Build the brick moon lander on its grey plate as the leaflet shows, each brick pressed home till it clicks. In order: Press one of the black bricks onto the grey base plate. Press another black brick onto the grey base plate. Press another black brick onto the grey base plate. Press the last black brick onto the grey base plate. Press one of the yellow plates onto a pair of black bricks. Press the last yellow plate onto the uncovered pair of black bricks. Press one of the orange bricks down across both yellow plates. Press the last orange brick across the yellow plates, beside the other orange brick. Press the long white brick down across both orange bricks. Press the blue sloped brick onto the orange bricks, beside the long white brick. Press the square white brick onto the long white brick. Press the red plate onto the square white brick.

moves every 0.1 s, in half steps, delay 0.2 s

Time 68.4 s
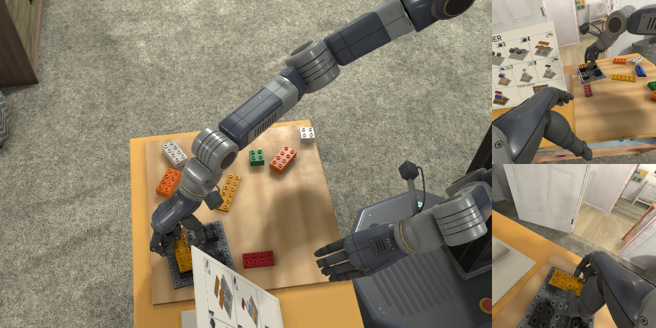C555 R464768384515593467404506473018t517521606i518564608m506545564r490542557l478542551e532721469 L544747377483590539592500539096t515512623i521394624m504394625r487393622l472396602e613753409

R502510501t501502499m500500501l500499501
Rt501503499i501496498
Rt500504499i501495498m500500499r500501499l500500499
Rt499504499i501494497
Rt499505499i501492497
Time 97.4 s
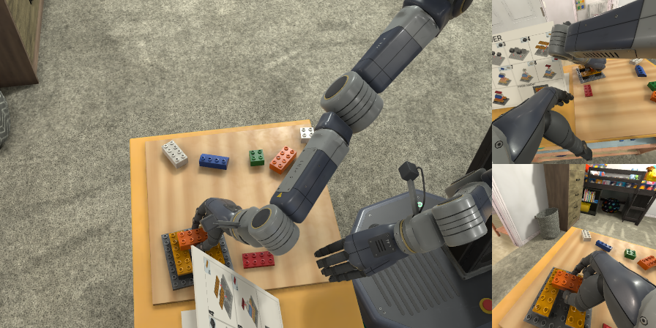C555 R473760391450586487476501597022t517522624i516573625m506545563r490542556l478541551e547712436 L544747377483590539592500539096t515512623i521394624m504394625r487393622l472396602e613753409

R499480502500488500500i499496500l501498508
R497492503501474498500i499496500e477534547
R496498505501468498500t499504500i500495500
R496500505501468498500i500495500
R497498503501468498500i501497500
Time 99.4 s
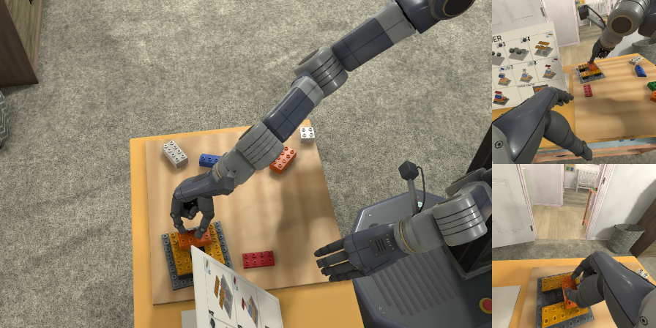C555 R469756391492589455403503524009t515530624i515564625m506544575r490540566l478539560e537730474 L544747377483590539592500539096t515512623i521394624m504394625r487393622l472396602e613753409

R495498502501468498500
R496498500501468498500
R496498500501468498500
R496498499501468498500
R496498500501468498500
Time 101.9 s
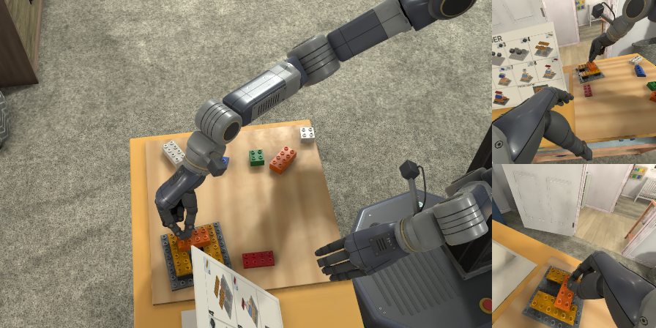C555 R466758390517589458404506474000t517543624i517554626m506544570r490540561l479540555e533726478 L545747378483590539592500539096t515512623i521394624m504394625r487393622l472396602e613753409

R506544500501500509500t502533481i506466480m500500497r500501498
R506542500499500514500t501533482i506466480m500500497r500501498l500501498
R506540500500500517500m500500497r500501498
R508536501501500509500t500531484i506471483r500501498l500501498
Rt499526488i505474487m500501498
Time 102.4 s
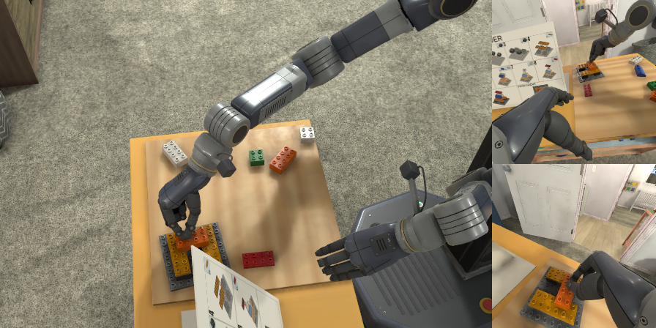C555 R466759390506589455404493473000t519545623i517552625m506544565r490541558l479541553e536731481 L545747377483590539592500539096t515512623i521394624m504394625r487393622l472396602e613754409

Rt499521491i504479490m500501500
R503536499505500498500t498515494i503484493m500500501r500500501l500499501
Rt497510496i502490496m500499502r500500502l501499502
R504532500t497507498i501493498m500500502
R504514500t496502499i500496499m500499503r500500502l500500502
R504494500t496494500i499503499m500500506r500498503
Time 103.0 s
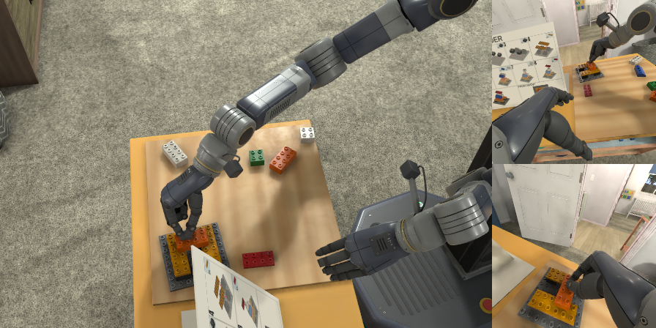C555 R466759390504589454404491473000t519544624i517553625m506544566r490542559l479541553e537732482 L545747377483590539592500539096t515512623i521394624m504394625r487393622l472396602e613754409

R503476499t496488500i499507499m500500507r500498504l501497504
R505464504t498494501i500502500r500498504l501498504
R523468522500494500500t499490501i499509501e499498523
R541482542502486501500t500484500i499515500m500500501r500500502l500500502e510512545
R555496561504478500500t500477500i499523500
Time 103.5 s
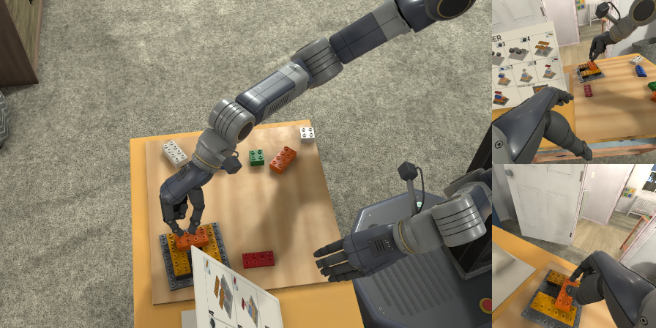C555 R470753393507590456405493470006t515532625i516561626m506544574r491539564l479539558e536731483 L544747377483590539592500539096t515512623i521394624m504394625r487393622l472396602e613753409

R564502573504474500500t500474500i500526500l500500501
R568504577503472499500t500478500i500521500r500501501
R572506578505472498500t500487499
R573506576505472498500e546526553
R573504576505470498500e547524549
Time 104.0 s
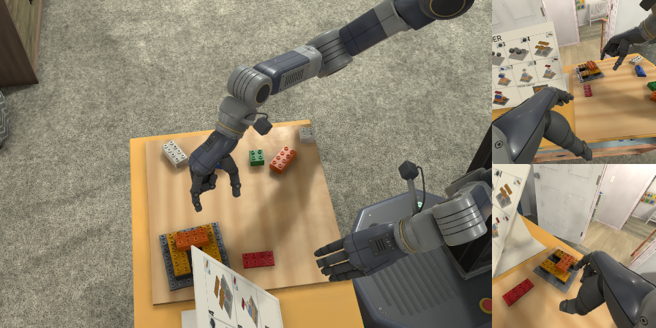C555 R486754412516591462413495450052t515501625i515593626m506544574r491540566l479539559e547740500 L544747377483590539592500539096t515512623i521394624m504394625r487393622l472396602e613753409

R572506578505470498500e552524542
R572506578505472498500e554522537
R572506578505472498500e554520532
R571506576504472500500
R563516568504474500500
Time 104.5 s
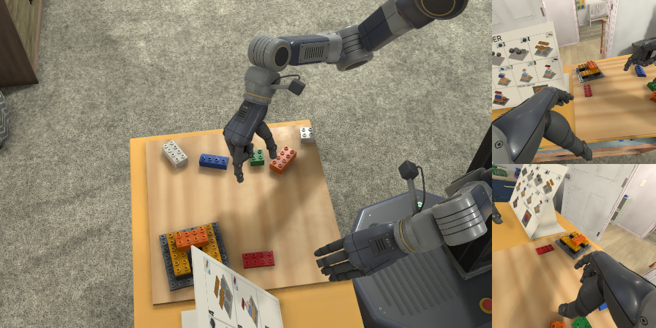C555 R508756436526592472431498428054t515500624i515594626m506544574r491540566l479539559e562747511 L544747377483590539592500539096t515512623i521394624m504394625r487393622l472396602e613753409

R553526556503478497500
R532534534503486497500
R512534513
R503522503
hold
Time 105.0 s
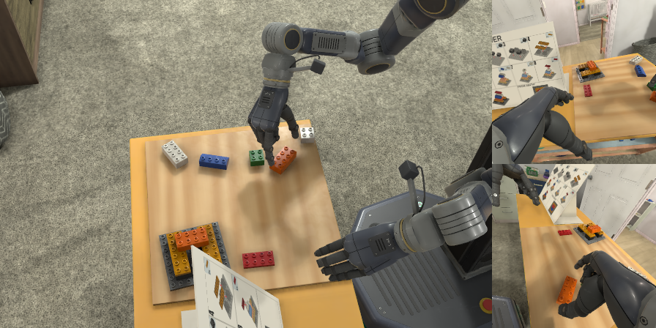C555 R517762446530593478441500419054t515500624i515594626m506544574r491540566l479539559e575752511 L544747377483590539592500539096t515512623i521394624m504394625r487393622l472396602e613753409

hold
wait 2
R501498498
R501500496
hold
hold
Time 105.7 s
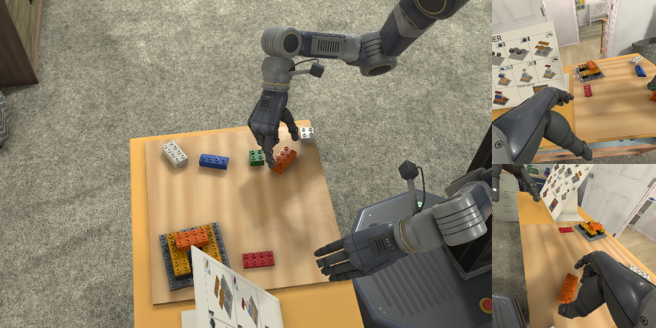C555 R517763446530593478441500419054t515500624i515594626m506544574r491540566l479539559e575752511 L544747377483590539592500539096t515512623i521394624m504394625r487393622l472396602e613753409

hold
R501508498
R501518498
R501522498
R503522499t500504500i500497500
R502516501i500496500
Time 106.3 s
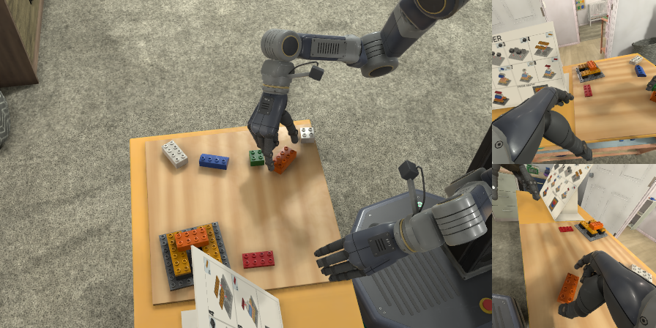C555 R517766445530593478441500419054t515500624i515594626m506544574r491540566l479539559e577753510 L544747377483590539592500539096t515512623i521394624m504394625r487393622l472396602e613753409

R502510501i500499500
Rt500508500i500494500m500500499r499500499l500500499
Rt500501500i500499500m500499500r499500500l500500501
Rt500504500i500498500l500500501
Rt500505500i500497500m500500501
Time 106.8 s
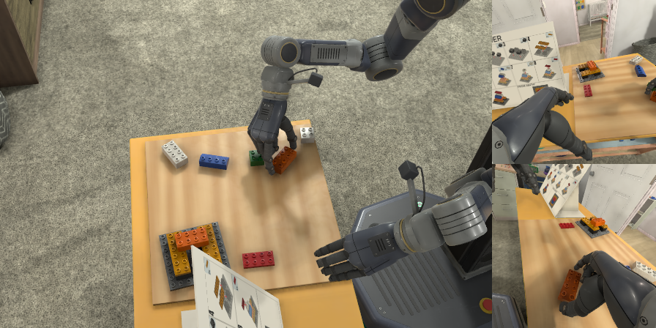C555 R517770445530593478441500419044t515507624i515588626m506544574r490540566l479539559e578754509 L544747377483590539592500539096t515512623i521394624m504394625r487393622l472396602e613753409

hold
Rt500505500i500497500
Rt500503500m500500499l500500499
Rt500508500i500492500m500500497r500500498l500501498
Rt501514499i501486499r500500497l501500497
Rt501515499i501485499m500500497l501501497
R502496501t501516498i501484499m500500497r500500497
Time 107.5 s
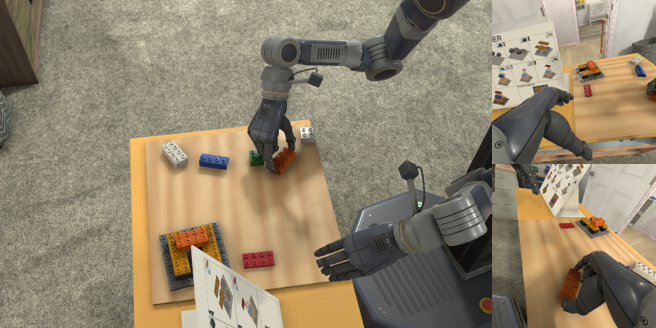C555 R517770445530593478441500419038t515511624i515585626m506544572r490540564l479539558e578754509 L544747377483590539592500539096t515512623i521394624m504394625r487393622l472396602e613753409

R501484498m500500497r500500497l501500498
R498470495m500500497l500500498
R485460477500506500500m500500497r500500497l500500498e461482517
R472456457500514500500e444476512
R457466435500520500500m500500497r500501497l500501498e434476499
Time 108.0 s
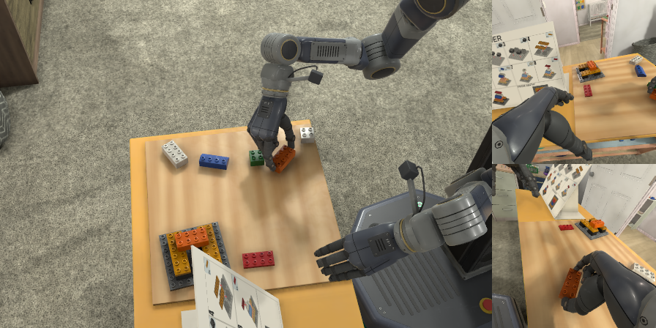C555 R515764443530593477439500420038t515512624i515585625m506544568r490540560l479540554e573752511 L544747377483590539592500539096t515512623i521394624m504394625r487393622l472396602e613753409

R447476423499522502500e431474485
R445478418499524502500e431472474
R445478418499526502500m500501498r500501498l500501498e433470467
R445480418499526502500e435468459
R445480418499526502500e438466451
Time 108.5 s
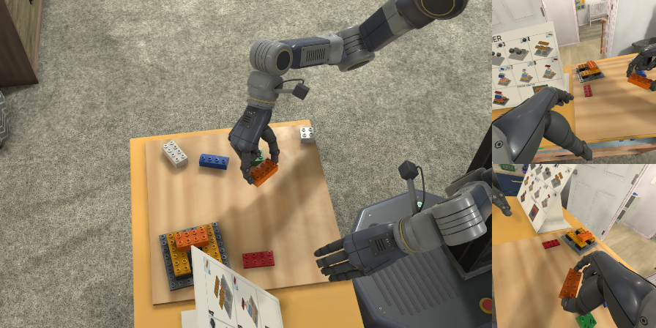C555 R502757425525593473426500433038t515512624i515585625m506544565r490541557l478541552e554744506 L544747377483590539592500539096t515512623i521394624m504394625r487393622l472396602e613753409

R444480419500526500500r500502499e442464447
R444482419500526500500e446462440
R443482417499526502500e453460434
R445484418499526502500e458456427
R444488419499528502500e466454424
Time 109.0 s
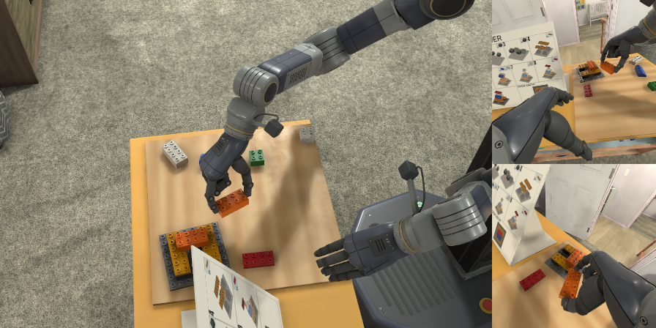C555 R484751399518593467411501454038t515512624i515585625m506545563r490543555l478542551e538733491 L544747377483591539592500539096t515512623i521394624m504394625r487393622l472396602e613754409

R445496422499526502500e473454422
R458518442499518502500
R475538466499512502500
R488542487
R498536499
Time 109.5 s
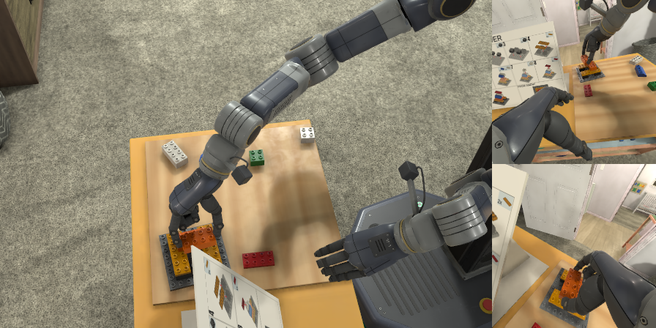C555 R472753382511593464404500471038t515512624i515585625m506545563r490543555l478542551e532724473 L544747377483590539592500539096t515512623i521394624m504394625r487393622l472396602e613754409

R500520504
R501506503500502500500
hold
hold
R504500506
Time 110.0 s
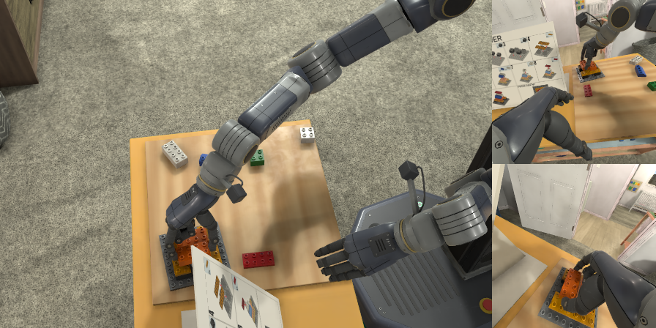C555 R471759381510593463404500473038t515512624i515585625m506545563r490543555l478542551e534725473 L544747377483590539592500539096t515512623i521394624m504394625r487393622l472396602e613754409

R506502513
R504504510502500501500
R500506504
R502506501
R502508501
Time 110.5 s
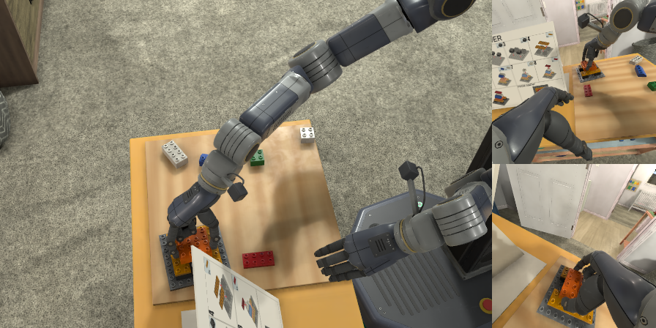C555 R471760383510593464404500473038t515512624i515585625m506545563r490543555l478542551e534727474 L544747377483590539592500539096t515512623i521394624m504394625r487393622l472396602e613754409

R502512501
R502518501
R502526501
R502534501
R504530501
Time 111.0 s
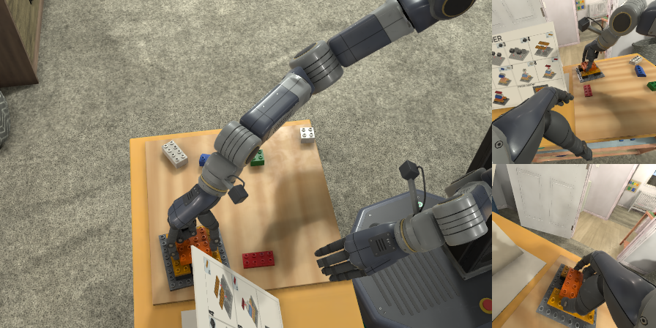C555 R471762382509593464404499473038t516512624i515585625m506545563r490543555l478542551e535727474 L545747377483590539592500539096t515512623i521394624m504394625r487393622l472396602e613754409

hold
hold
R504514501503502499500t500512499i501489499
R504504501t500504500i500496500
R504496501t500499500i500501500
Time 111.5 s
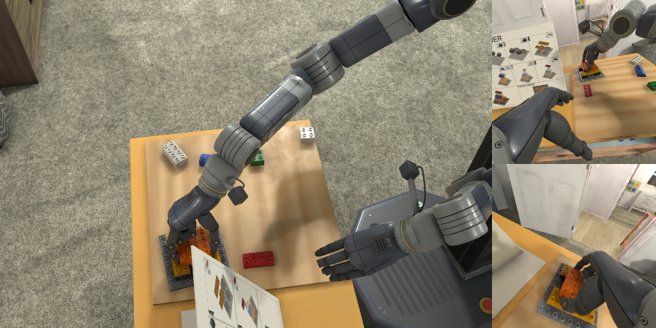C555 R471763382509593463404499473038t517511624i515585625m506545563r490543555l478542551e535728474 L544747377483590539592500539096t515512623i521394624m504394625r487393622l472396602e613754409

R504488501t500498500i500502500
R504476501t500497500i500503500
R503462503t499503500i500497500m500499511r500497511l501497509
R499454513500498500500t499510500i500490500m500499510r500497509l501498508e487482510
R494456530498494499500t500516499i501485499m500500504r500499504l501499503e485484522
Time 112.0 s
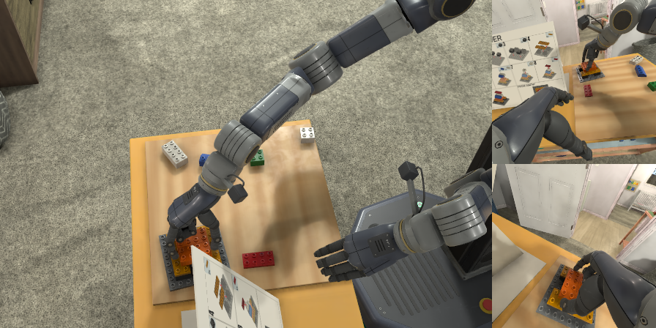C555 R471758383509593464403500474042t516509624i515587625m507544566r490542558l478540553e534727474 L544747377483590539592500539096t515512623i521394624m504394625r487393622l472396602e613754409

R484474561498490499500t499501500i499498500m500500503r500500503l500500502
R478494588496486499500t499499500i499498500r500500502
R477504601496484499500t499495501i499502501
R476506603496484499500
R477506601497484497500i500501500
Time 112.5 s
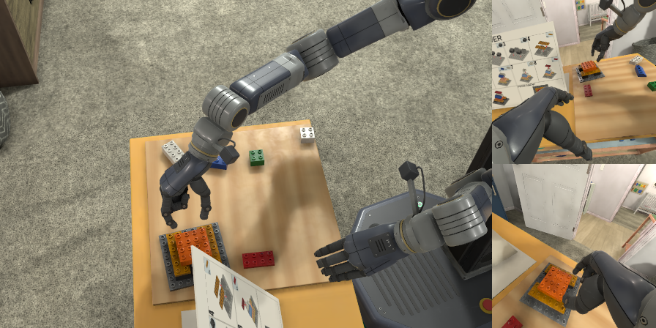C555 R467753401514592463407500464029t515517624i515577625m507543574r490540566l479539559e534728487 L544747377483590539592500539096t515512623i521394624m504394625r487393622l472396602e613753409

R475506600497484497500e505500552
R475506600496484499500e503494546
R476506603498484499500
R477506601498484499500
R476508598496484499500
